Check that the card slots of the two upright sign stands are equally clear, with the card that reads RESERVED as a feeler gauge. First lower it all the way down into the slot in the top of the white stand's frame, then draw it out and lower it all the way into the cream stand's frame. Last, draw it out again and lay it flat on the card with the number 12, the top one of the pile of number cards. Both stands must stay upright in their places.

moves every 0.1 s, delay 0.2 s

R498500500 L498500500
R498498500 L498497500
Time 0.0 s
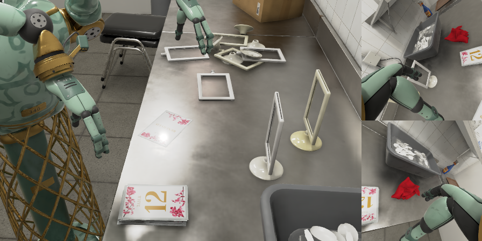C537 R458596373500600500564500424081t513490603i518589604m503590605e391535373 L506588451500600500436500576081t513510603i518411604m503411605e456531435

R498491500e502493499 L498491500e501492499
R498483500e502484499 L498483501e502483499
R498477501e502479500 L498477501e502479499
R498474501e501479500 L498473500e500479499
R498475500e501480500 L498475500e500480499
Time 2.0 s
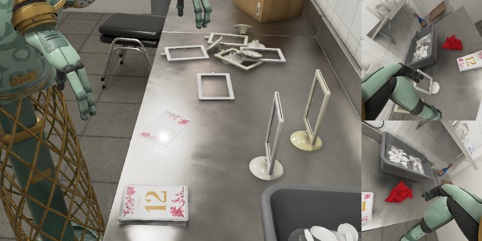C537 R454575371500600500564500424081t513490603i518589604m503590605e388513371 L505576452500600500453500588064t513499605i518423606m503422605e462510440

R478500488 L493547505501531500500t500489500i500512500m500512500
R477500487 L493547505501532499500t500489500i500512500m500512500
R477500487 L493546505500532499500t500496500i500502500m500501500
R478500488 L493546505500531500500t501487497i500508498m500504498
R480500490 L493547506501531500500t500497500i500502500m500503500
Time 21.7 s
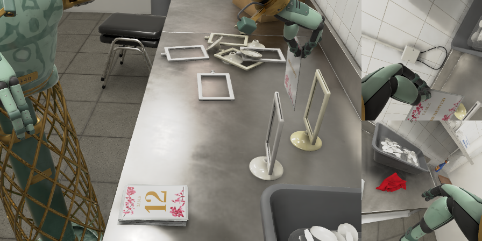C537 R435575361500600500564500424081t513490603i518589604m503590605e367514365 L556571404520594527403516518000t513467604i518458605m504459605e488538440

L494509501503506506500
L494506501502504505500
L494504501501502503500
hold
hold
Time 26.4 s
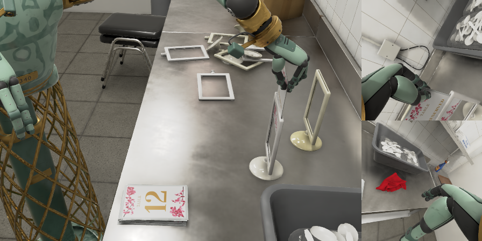C537 R435575361500600500564500424081t513490603i518589604m503590605e367514364 L554591407512598514405508529000t513467604i518458606m503459605e494544454

hold
hold
L498503501
L498509501499499501500
L499516501499499502500
L500522502499499502500
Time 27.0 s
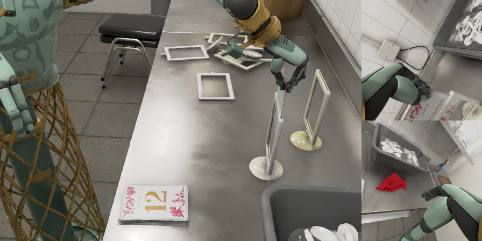C537 R435575361500600500564500424081t513490603i518589604m503590605e367514364 L554592407512598514405508529000t513467604i518458606m503459605e495545454

L500523501
L498522501
L497517501
L497511501t499493498i499504498m501503499
L497504501t500498499i500501499m500501499
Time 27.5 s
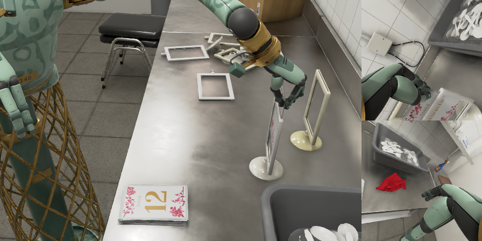C537 R435575361500600500564500424081t513490603i518589604m503590605e367514364 L555603407510599513404506528000t513467604i518458606m503459605e495549453

Lt500501500i500499500m500499500
Lt500502500i500498501m500498500
Lt500503500i500497500m500497500
Lt500504500i500496500m500496500
Lt500512500i500487499m500486500
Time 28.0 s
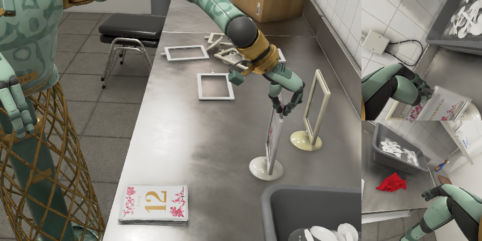C537 R435575361500600500564500424081t513490603i518589604m503590605e367514364 L555606407510599513404506528000t513469604i518455606m503457605e495550452

Lt500510500m500486500
Lt500506500i500491498m500489500
Li500494499
hold
Li500498500
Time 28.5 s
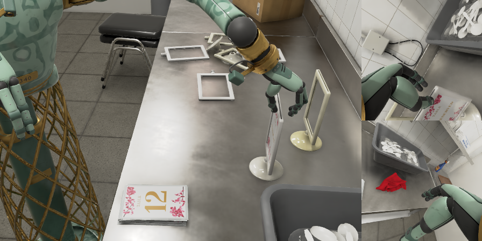C537 R435575361500600500564500424081t513490603i518589604m503590605e367514364 L555606407510599513404506528025t512480604i518444605m503442605e495550452

hold
hold
L497497503499499500500t500504500i500496500m501495500
L498494504498498499500t500507500i500493500m501493500
L501490508497497499500m500494500
L503486513494496499500
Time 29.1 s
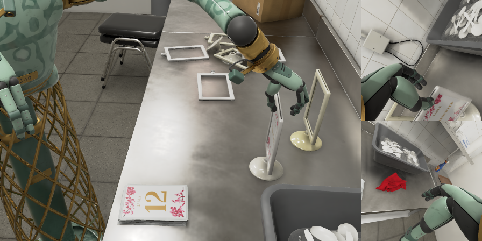C537 R435575360500600500564500424081t513490603i518589604m503590605e367514364 L555605407510599512404507526033t512483604i518438605m504437605e495550453

L506485521490492497500
L511486529486488496500e501502527
L514489536482486496500e500506532
L516491539480484496500e498507531
L516492540480483495500e496508529
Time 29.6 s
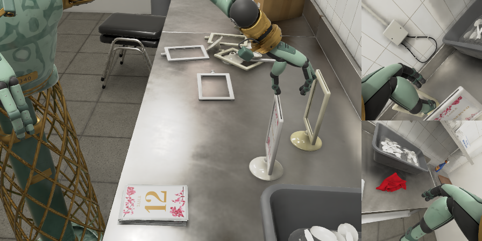C537 R435575361500600500564500424081t513490603i518589604m503590605e367514365 L561598419514599492401515507040t512487604i518434605m503434605e496549468

L516492540480483495500
L516493539480483495500
L516493539479483495500
L516493540479483495500
L516493540480483495500
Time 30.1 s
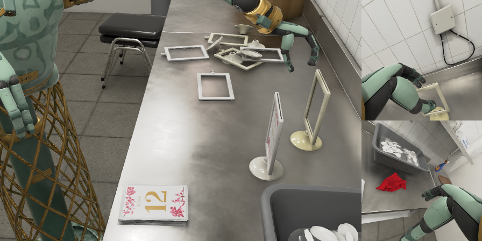C537 R435575361500600500564500424081t513490603i518589604m503590605e367514364 L572594440529587461407517468040t512487604i518434605m503434605e492553484

L516493539480483495500
L515493538480484495500
L513494533482485496500
L510495527485487496500
L506496518490491497500
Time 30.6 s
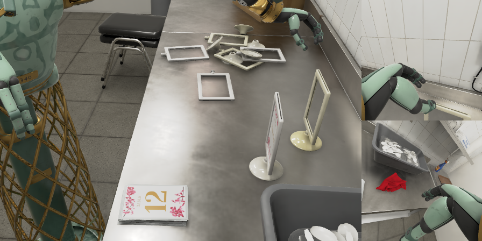C537 R435575361500600500564500424081t513490603i518589604m503590605e367514364 L583590460550565444422506437040t512487604i518434605m503434605e490556489

L503497511495495498500
L500498505498498499500
hold
hold
L496499500500500500500
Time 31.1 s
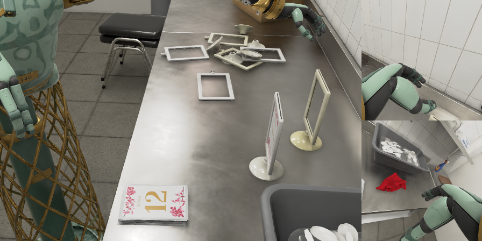C537 R435575361500600500564500424081t513490603i518589604m503590605e367514364 L587589466557558442428501430040t512487604i518434605m503434605e491556488

hold
hold
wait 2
L496500498
L495500498
hold
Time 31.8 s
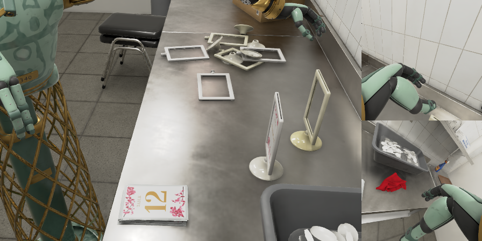C537 R435575361500600500564500424081t513490603i518589604m503590605e367514364 L587589466557558442428500430040t512487604i518434605m503434605e491556488

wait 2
R498501500 L496500500
R498505500e504505500 L496504500e502506497
R498510500e504511500 L497509500e502512497
R498515500e504517500 L497514500e502516496
R498520500e504520500 L497519499e502519496
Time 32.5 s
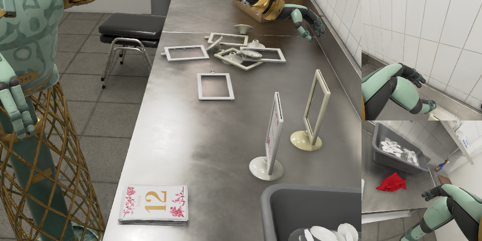C537 R435576361500600500564500424081t513490603i518589604m503590605e367517364 L586590466557558442428501430040t512487604i518434605m503434605e490559488

R498524500e505521500 L497523499e502522496
R498526500e506521499 L496525499e502522496
R498523501e505521499 L496522499e502520497
R498520501e504521500 L496519500e502520497
R498520500e503521500 L496519500e502521497
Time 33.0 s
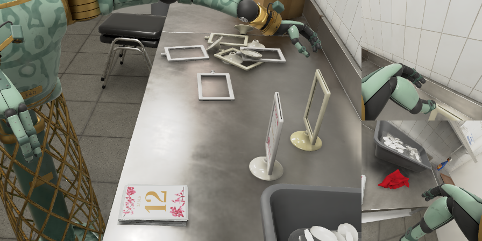C537 R435589361500600500564500424081t513490603i518589604m503590605e368528364 L586603465557558442429500430040t512487604i518434605m503434605e491570488

R498520500e504521500 L496520500e502521497
R498521500e504520500 L497520500e502521496
R498520500e504520500 L497519500e502520496
R498518500e503520500 L497518499e501520497
R498519500e503520500 L496518499e501520497
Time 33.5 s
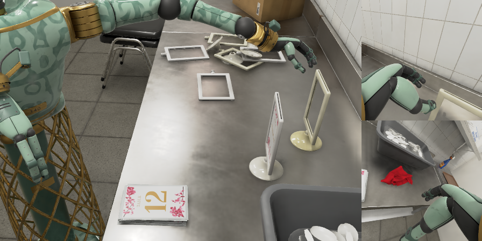C537 R435600361500600500564500424081t513490603i518589604m503590605e368539364 L586614466557558442428501430040t512487604i518434605m503434605e491581488

R498521500e504520500 L496520500e501520497
R498519500e504520500 L497518500e502520497
R499519500e504520500 L497518500e502520497
R499520500e504520500 L497520499e502520497
R498520501e503520500 L497519499e502520497
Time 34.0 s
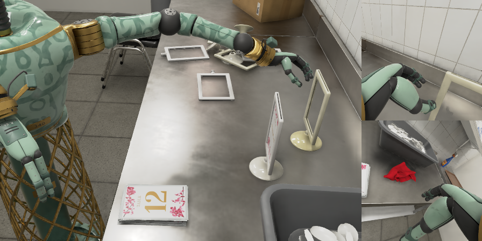C537 R435611361500600500564500424081t513490603i518589604m503590605e368550364 L586625466557558442428501430040t512487604i518434605m503434605e491593488

R498519501e503520500 L497518500e501520498
R498519500e503520500 L496518500e501520498
R498520500e503520500 L496519500e501520497
R498519500e503520500 L497518500e502520497
R498515500e502519501 L497514500e501519498
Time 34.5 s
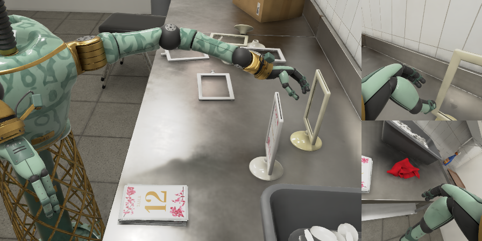C537 R435622361500600500564500424081t513490603i518589604m503590605e368561364 L586636465557558442428500430040t512487604i518434605m503434605e490604488

R499510500e502514501 L497509499e501514498
hold
L497500500
hold
hold
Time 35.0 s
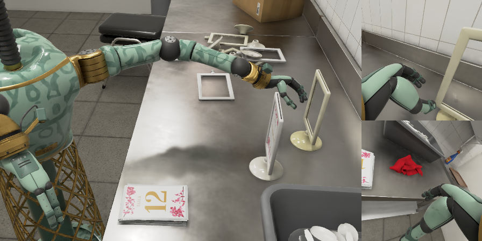C537 R435627361500600500564500424081t513490603i518589604m503590605e367567364 L586641465557558442428501430040t512487604i518434605m503434605e490609488

R498501500 L499500497
L501501493499500499500
L504502487498500498500
L505501483498499498500
L503500479
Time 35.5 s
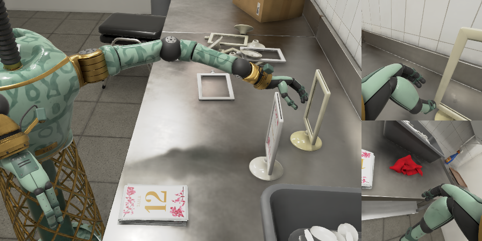C537 R435627361500600500564500424081t513490603i518589604m503590605e367567364 L587641464557557441428500430040t512487604i518434605m503434605e491609487

L500500479
L495500483
L490499488
L487499493
L485499496
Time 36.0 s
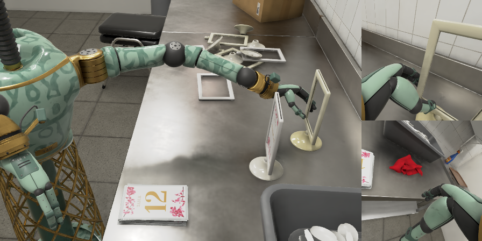C537 R435627360500600500564500423081t513490603i518589604m503590605e367567364 L589642453559555441429500429040t512487604i518434605m503434605e494609480

L484500497
L485499498
L486499498
L487500498
L490500499
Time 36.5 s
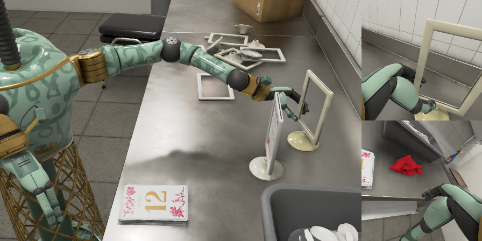C537 R435627361500600500564500424081t513490603i518589604m503590605e367567364 L582642451559555441429500429040t512487604i518434605m503434605e491609487

L493499499
hold
hold
hold
hold
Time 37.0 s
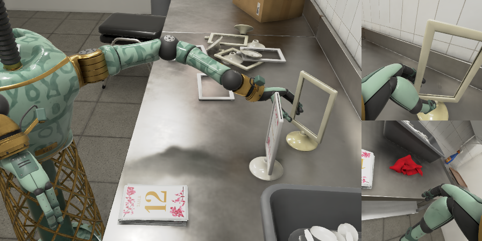C537 R435627361500600500564500424081t513490603i518589604m503590605e367567364 L579642451559555441429500430040t512487604i518434605m503434605e490609489

hold
L499499501
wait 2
L498500500
hold
L498499501
L497499504
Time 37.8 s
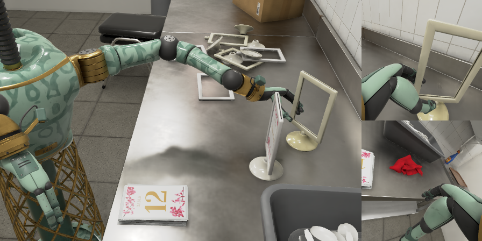C537 R435627361500600500564500424081t513490603i518589604m503590605e367567364 L579642451559555441429500430040t512487604i518434605m503434605e490609489

L494498508501500500500
L491497514502501502500
L487497519503503503500
L480496521506507505500
L475495518508511507500t500496500i500504500m500504500
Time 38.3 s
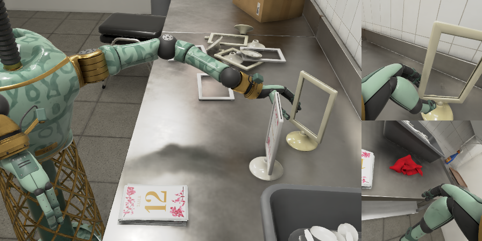C537 R435627361500600500564500424081t513490603i518589604m503590605e367567364 L577641455557558441428500430040t512487604i518434605m503434605e487610495

L473495510508517506500i500502500m500501500
L474496501507522504500i500503500m500503500
L477497491504524503500t500497500m500501500
L482498481500525501500
L488500471495524499500t500499500
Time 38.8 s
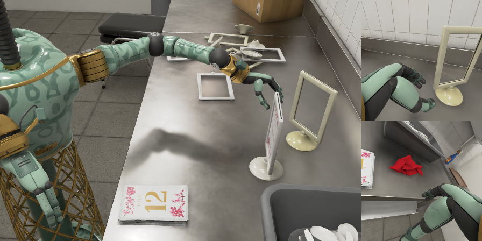C537 R435627361500600500564500424081t513490603i518589604m503590605e367567364 L564640461533570436411500454034t513483604i518437605m503437605e478614504

L492502464491522498500t500501500m500501500
L494502460489520498500
L495503460488519498500
L495503465488514499500
L495502470488509499500t500498500i500502500m500502500
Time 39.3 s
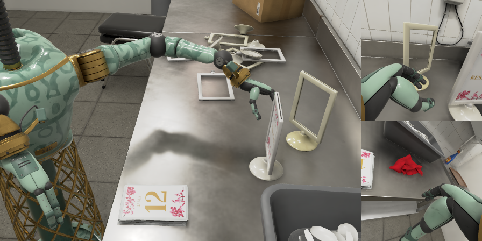C537 R435627361500600500564500424081t513490603i518589604m503590605e367567364 L558641442504559420400499495032t513483604i518438605m503438605e484612499

L494503472489507500500t500495500i500504500m500505500
L495503473490505500500i500504500
L495502475491504500500t500499500i500501500m501500500
L495502478494503500500t500498500i500501500m501500500
L496501484496502500500t500499500m500501500
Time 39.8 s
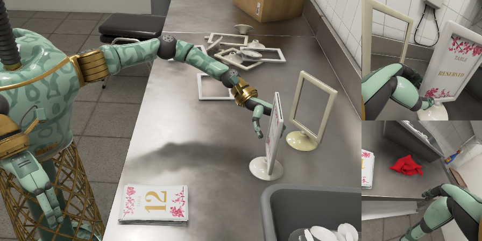C537 R435627361500600500564500424081t513490603i518589604m503590605e367567364 L556643426491542410401500510025t513479604i518442605m503443605e490610489

L497499490t500498500i500501500
L497499495499501500500t500496500i500504500m499505500
Lt500496500i500504500
Lt500496500i500504500m500505500
Lt500496500i500504500m500505500
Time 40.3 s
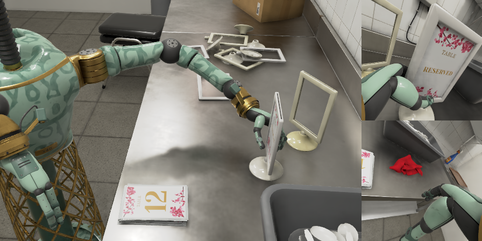C537 R435627361500600500564500424081t513490603i518589604m503590605e367567364 L555644419488538408401501513019t513476604i518444605m503445605e491611486

Lt500496500i500504500m500505500
Lt500496500i500505500m500505500
Lt500496500i500505500m500505500
Lt500496500i500505500m500505500
Lt500496500i500505500m500505500
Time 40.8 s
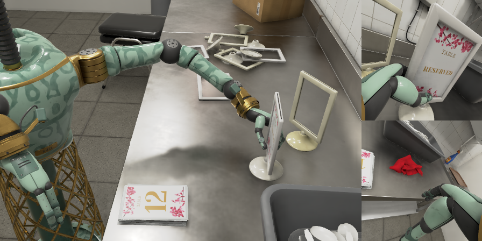C537 R435627361500600500564500424081t513490603i518589604m503590605e367567364 L555644419488538408401501513007t513470604i518450605m503452605e491611486

Lt500495500i500505500
Lm500501500
Lt500498499i500501499m500501499
hold
Lm501502499
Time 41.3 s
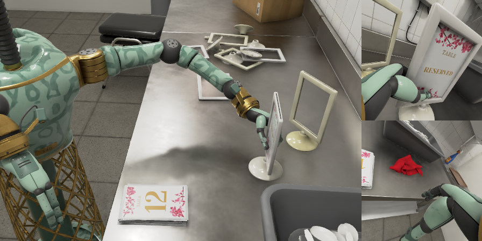C537 R435627361500600500564500424081t513490603i518589604m503590605e367567364 L555644419488538408401501513000t513467605i518456606m503456606e491611486

hold
hold
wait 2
L498498500
hold
L497498500
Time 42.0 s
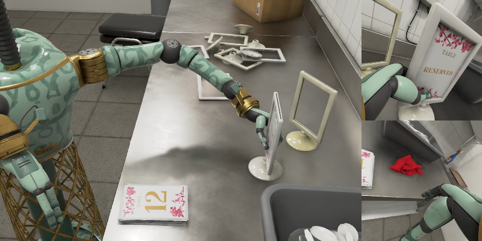C537 R435627361500600500564500424081t513490603i518589604m503590605e367567364 L555644419488538408401501513000t513467604i518456605m504456606e491610486

hold
hold
L498494501
L498488501501500500500
L498479501
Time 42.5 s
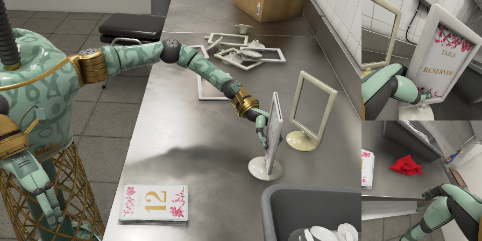C537 R435627361500600500564500424081t513490603i518589604m503590605e367567364 L555643419488538408401500513000t513467604i518456605m504456606e491610487

L497472500502501500500
L497469500
L497469500502501499500
L496471500505500499500
L496474499508499499500e498489500
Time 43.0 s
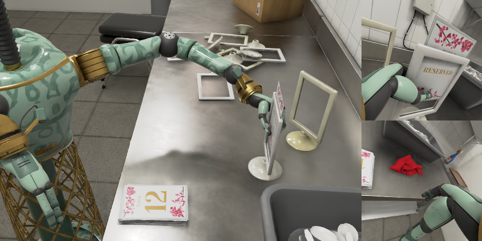C537 R435627361500600500564500424081t513490603i518589604m503590605e367567364 L555631419487540409401500514000t513467604i518456605m504456606e490606489

L496477500510499499500e499486497
L496481500510498499500e500484495
L497486500508498498500
L497491500506499499500
L497495501
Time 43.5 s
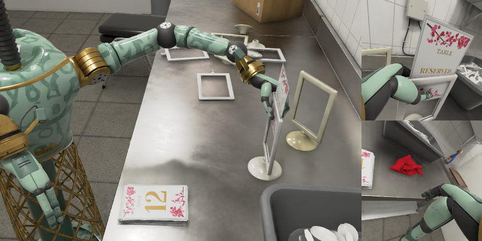C537 R435627361500600500564500424081t513490603i518589604m503590605e367567364 L555619419490555417401500512000t513467604i518456605m504456606e489598488

hold
hold
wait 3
L496500500
hold
hold
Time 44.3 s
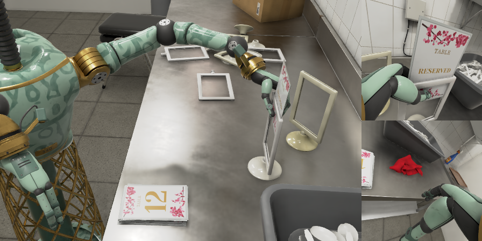C537 R435627361500600500564500424081t513490603i518589604m503590605e367567364 L555618419490557419401500512000t513467604i518456605m504456606e489597488

hold
L496499500502500500500t501498499
L496499500505500500500i500499500
L497498500508501500500
L498498499510502501500
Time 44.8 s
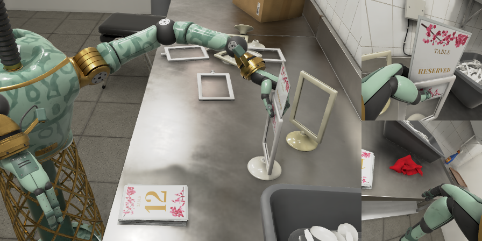C537 R435627361500600500564500424081t513490603i518589604m503590605e367567364 L555618419490560421401499512000t513467604i518455605m504456606e489596487

L498498499511503501500t500499500i500501500
L497498499511503501500
L497498499511502501500
L497498499511502501500m500501499
L497498498509502500500
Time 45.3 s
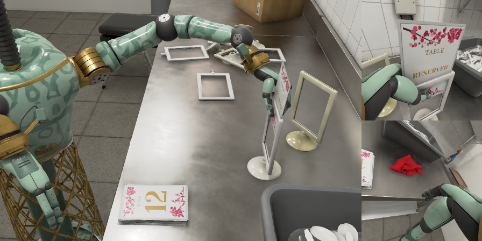C537 R435627361500600500564500424081t513490603i518589604m503590605e367567364 L555618419486575435401495516000t513468604i518455605m504457606e490589480

L498499496507501500500
L498499496505500500500
L497500498503500500500
L497500499
hold
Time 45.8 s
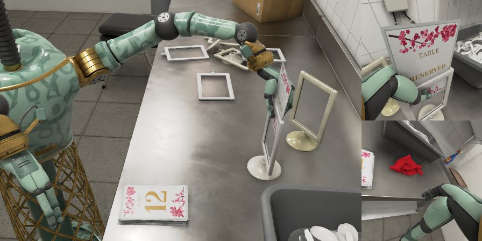C537 R435627360500600500564500424081t513490603i518589604m503590605e367567364 L555618418484582445402492517000t513468604i518455605m504457605e490586474

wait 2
Lt500499500
Lt500499500m500500501
L497499500t500502500i500498500m500498500
Lt500503500i500497500m500497500
Lt500505500i500495500m500496500
Lt500509500i500491500m500490500
Li500491500m500490500
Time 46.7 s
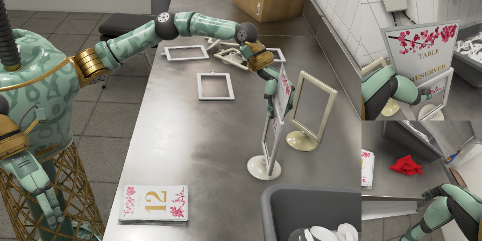C537 R435627361500600500564500424081t513490603i518589604m503590605e367567364 L555618417484582445402492517002t513469605i518454605m504455605e490586473

hold
hold
hold
L497500500
hold
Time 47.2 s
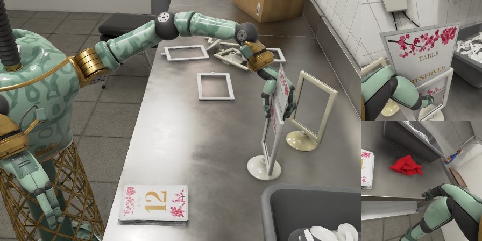C537 R435627361500600500564500424081t513490603i518589604m503590605e367567364 L555618417484582445402492517022t513478605i518444605m504444605e490586473

L497500499
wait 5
L497497499498500500500
L497494497495500501500
L496491494492500502500
L495489492489500503500
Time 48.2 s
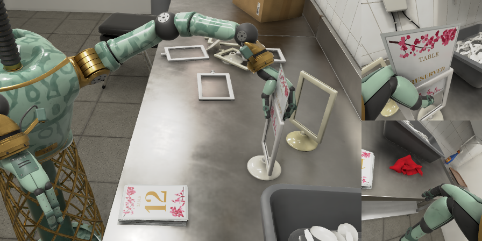C537 R435627361500600500564500424081t513490603i518589604m503590605e367567364 L555617416484581443402492517022t513478605i518444605m504444605e490586473

L495487492487500503500
L496486493487500503500
L496486494488500504500
L496487494488500504500
L496489496490500502500
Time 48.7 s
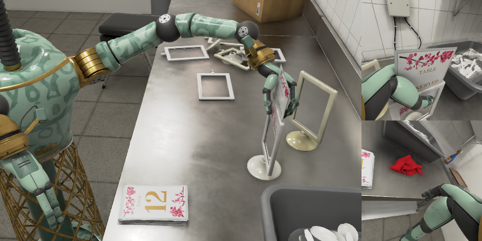C537 R435627361500600500564500424081t513490603i518589604m503590605e367567364 L554610412479566428402490519022t513478605i518444605m504444605e491588474

L496493498494500501500
L496496499497500501500
hold
hold
Lt499495500i500503500m500505500
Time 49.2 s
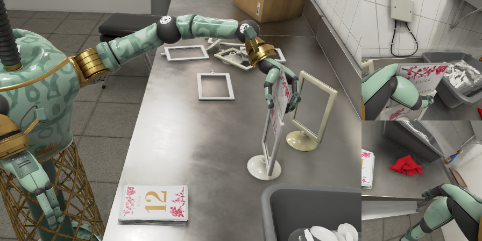C537 R435627361500600500564500424081t513490603i518589604m503590605e367567364 L553606410477555420403489521022t513478605i518444605m504444605e491589475

Lt499494500i500504500
Lt500494500m500505500
Lt500495500i500504500m500506500
Lt500495500i500504500m500505500
Lt500495500i500504501m500506500
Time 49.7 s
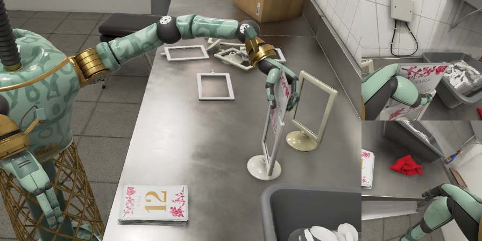C537 R435627361500600500564500424081t513490603i518589604m503590605e367567364 L553606410477555420403489521012t513472605i518447605m504449606e491589475

Lt500495499i500504500m500506499
Lt500501500i500506500
Lt500501500i500506500m500501500
Lt500499500
Lt500495498i499501498m500501499
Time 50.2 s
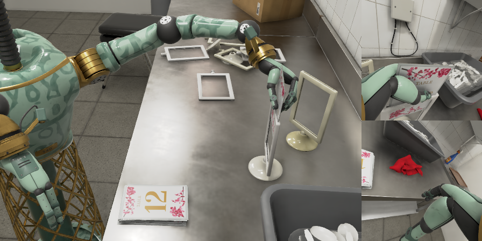C537 R435627361500600500564500424081t513490603i518589604m503590605e367567364 L553606410477555420403489521002t513469605i518454606m504456606e491589475

Lt500496499m500502499
Lt500495499i500501499m500503499
Li500501500
hold
hold
L497499502498500500500
